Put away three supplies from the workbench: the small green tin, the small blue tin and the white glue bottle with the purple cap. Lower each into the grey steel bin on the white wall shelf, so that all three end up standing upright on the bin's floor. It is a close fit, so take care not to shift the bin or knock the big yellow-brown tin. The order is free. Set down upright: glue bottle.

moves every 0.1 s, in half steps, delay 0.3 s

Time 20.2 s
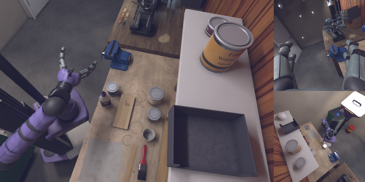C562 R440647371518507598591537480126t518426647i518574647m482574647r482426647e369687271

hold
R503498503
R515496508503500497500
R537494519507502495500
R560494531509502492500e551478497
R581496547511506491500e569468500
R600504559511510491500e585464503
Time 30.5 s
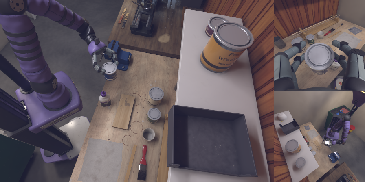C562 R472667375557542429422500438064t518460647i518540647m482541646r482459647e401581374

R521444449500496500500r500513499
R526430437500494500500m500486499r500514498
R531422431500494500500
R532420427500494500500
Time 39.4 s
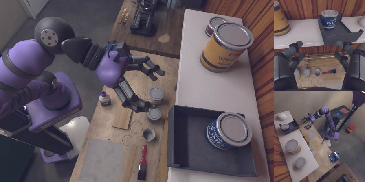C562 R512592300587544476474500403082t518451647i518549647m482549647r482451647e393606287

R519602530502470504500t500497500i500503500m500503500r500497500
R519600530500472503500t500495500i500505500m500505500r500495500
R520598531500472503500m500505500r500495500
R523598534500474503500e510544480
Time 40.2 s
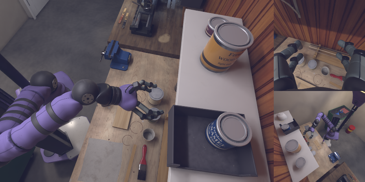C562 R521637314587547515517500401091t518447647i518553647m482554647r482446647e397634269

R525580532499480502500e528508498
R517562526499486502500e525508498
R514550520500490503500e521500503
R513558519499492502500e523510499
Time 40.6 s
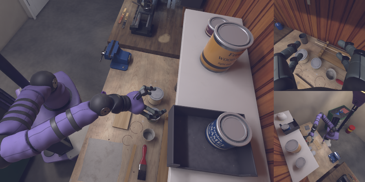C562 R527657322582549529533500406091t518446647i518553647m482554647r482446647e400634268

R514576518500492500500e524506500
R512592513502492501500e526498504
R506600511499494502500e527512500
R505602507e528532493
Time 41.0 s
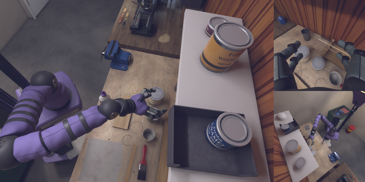C562 R530671327579550535541500409091t518446647i518553647m482554647r482446647e405636268

R503598503e522542487
R499578502e518544489
R499554502500500500500e511536491
R500528500e502518494
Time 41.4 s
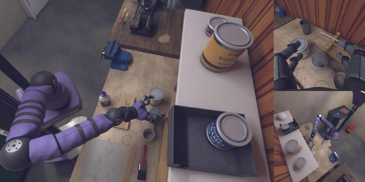C562 R532693329578550538544500410091t518446647i518553647m482554647r482446647e411640268

Re501506498
hold
hold
R506516502500492500500
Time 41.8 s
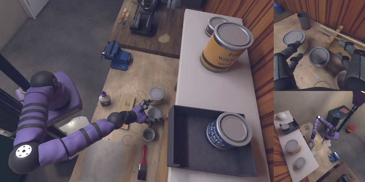C562 R532703330578550538544500410091t518446647i518553647m482554647r482446647e414647266

R510532506500486500500
R517544507500486500500
R519550509500488500500t500505500i500497500m500498500r500502500
R515544508t500510500i500492500m500492500r500508500
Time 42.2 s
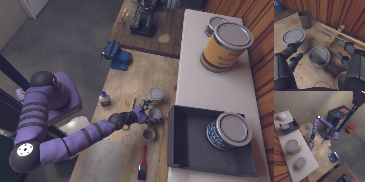C562 R532705330576550541548500412091t518446647i518553647m482554647r482446647e415646267

R508532507t500512500i500488500m500488500r500511500
R502516501i500490500m500489500r500511500
Ri500495500m500495500r500505500
Rt500493500i500499500m500499500r500501500
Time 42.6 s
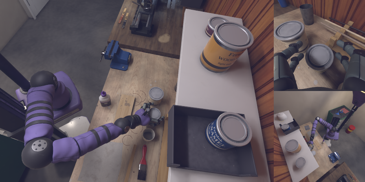C562 R536715332573550547554500416079t518454647i518548647m482549647r482451647e423646269

Rt500503500i500483498m500483498r500517498
Rt500519497i500464491m500463491r500536491
Rt500535491i500451480m500448480r500552480
Rt500496500i500515502m500499500r500501500
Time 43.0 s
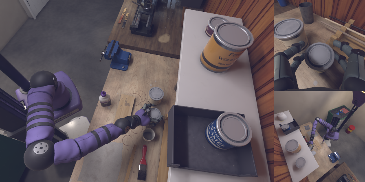C562 R536717332573550546554500416069t518456647i518541647m482542647r482458647e423650268

Rm500501500
Rr500501500
hold
R500496500m500498500
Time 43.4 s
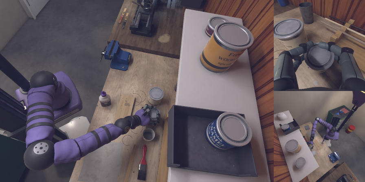C562 R536717332573550546553500415029t518472645i518517642m482541647r482459647e423650268

R500478500m500497500r500503500
R500454500
R500428500m500496500
R498410499r500504500e502354571
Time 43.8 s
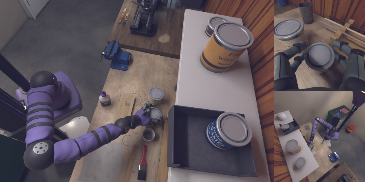C562 R536716332573550546553500415063t518460647i518539646m482542647r482458647e423649268

R496398499500502500500m500496500e497344591
R494394498m500495499e487360597
R491394492500504500500r500505499e475384595
R486398488500506500500e465404592
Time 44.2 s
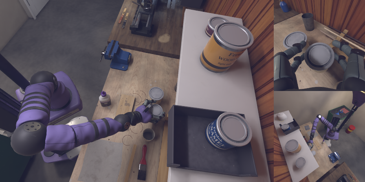C562 R536699332573550546553500415064t518460647i518540646m482542647r482458647e424627277

R483406485500510500500m500495500r500506499e460422585
R483416483500510500500e461438575
R483436483500510500500m500494500e467454559
R483450483500510500500r500506500e471466549
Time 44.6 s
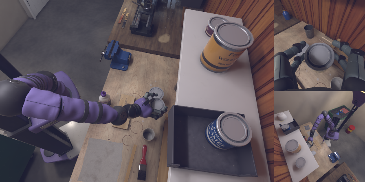C562 R533677330575550543550500413064t518460647i518540646m482542646r482458646e418601298

R479444479500512500500m500493500e467464559
R474430475500516500500e463460582
R470416471500520500500m500493500r500507500e464458604
R471410466500522500500e471462618
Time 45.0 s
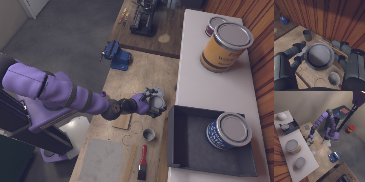C562 R530663326578550537542500409064t518460647i518540646m482541647r482459646e411590312

R472406465500524500500
R472404465501524498500m500492499r500508499
R474404466498526499500
R477404466498526499500
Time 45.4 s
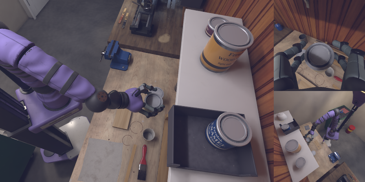C562 R523644319583551524528500404064t518460647i518540646m482541647r482459647e403581334

R478404467500526500500r500509499e505506576
R479404466500526500500m500492499
R481404464500526500500
R482404466500528500500m500491499
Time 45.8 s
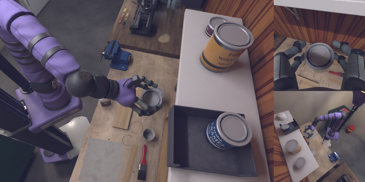C562 R518623311586550507508500400064t518460647i518540646m482541647r482459647e403579360

R485402466501530498500
R485402466501530498500r500510499
R486402467500530500500
R488402465498530499500
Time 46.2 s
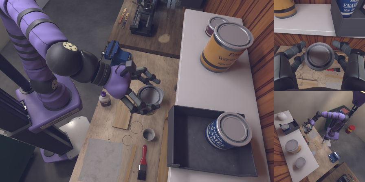C562 R514602303586550489487500401064t518460647i518540646m482541647r482459647e405581371

R488406468498528499500m500490499
R489412470500528500500
R493430475500522500500r500511499
R496450483498516499500
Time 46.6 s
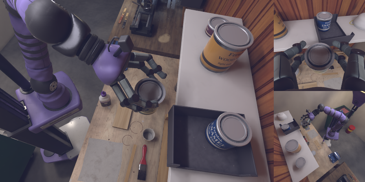C562 R511580295581550470465500406064t518460647i518540646m482541647r482459647e411582373

R498474493
R500492500m500489499
R500498500501500498500r500511499
hold
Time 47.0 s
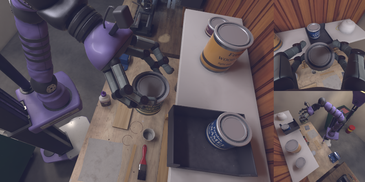C562 R509567289576550458451499413064t518460647i518540646m482541647r482459647e417583369

R498498499500500500500
Rr500512499
hold
Rm500488499
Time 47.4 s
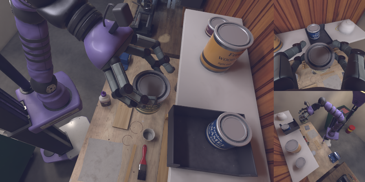C562 R509567289576550458451500413064t518460647i518540646m482541647r482459647e418583368

hold
hold
R518500492
R538502480
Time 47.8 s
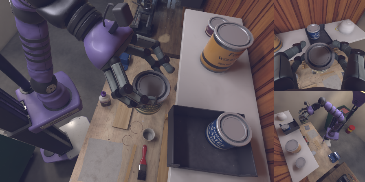C562 R509567289576550458451500413064t518460647i518540646m482541647r482459647e418583368

R550500470r500513498e535504454
R557500468
R563498465m500487498
R572502460
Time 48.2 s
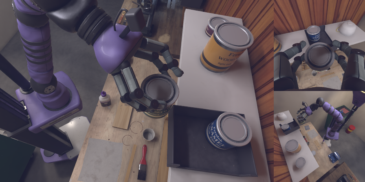C562 R515567287576550458451500413064t518460647i518540646m482541647r482459647e421583365

R564508460
R545514467
R524522481r500513499
R509536492m500486499
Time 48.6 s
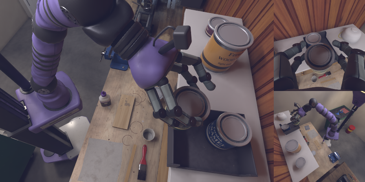C562 R530568279575551458451500413064t518460647i518540646m482541646r482459646e435588353

R503546500
R497550500
R497544500
R497532500r500514498
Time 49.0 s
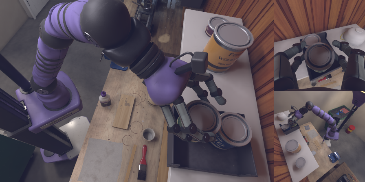C562 R535574275576550458451500413064t518460647i518540646m482541647r482459647e440591350

R497518500m500486498
R498506499
Rr500515498
hold
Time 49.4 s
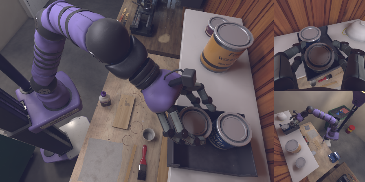C562 R535583276576550458451500413064t518460647i518540646m482540647r482459647e436589356

hold
R500500500t500494500i500506500m500492499r500509499
Rt500491500i500509500m500497500r500505500
Rm500498500r500503500
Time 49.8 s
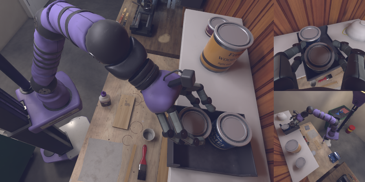C562 R535583276576550458451500413064t518460647i518540646m482540647r482459647e436588357

Rm500499500r500502500
Rm500501500r500501500
Rm500502500r500499500
R498498499m500503500r500498500
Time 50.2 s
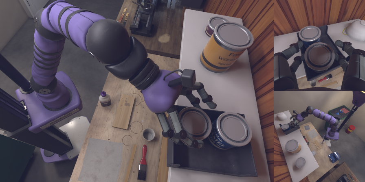C562 R535583276576550458451500413080t518452647i518548646m482542647r482458647e436589357

Rm500504500r500497500
Rm500505500r500496500
Rm500504500r500496500
Rr500496500
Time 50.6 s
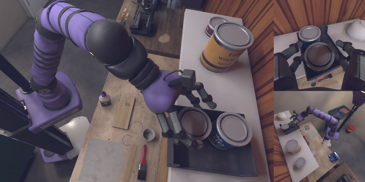C562 R535583275576550458451500413081t518451647i518548646m482544647r482457647e436589356

hold
R499496502
R489482506
R475468513t500498500i500503500m500503500r500497500
R458462524t500495500i500505500m500505500r500495500
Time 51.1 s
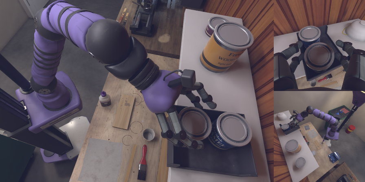C562 R535583275576550458451500413081t518451647i518548646m482548647r482452647e436589356

R445466532
R443480535
R445494532
R448502532e440486535
